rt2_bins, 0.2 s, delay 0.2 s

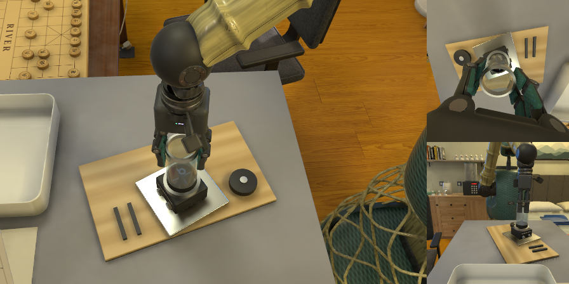R 729 -64 167, 0 0 -100, 96 -27 0, 56. Camera 808 364 813, -17 -55 -81, -98 21 7

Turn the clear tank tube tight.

0 128 128 128 128 128 128 76
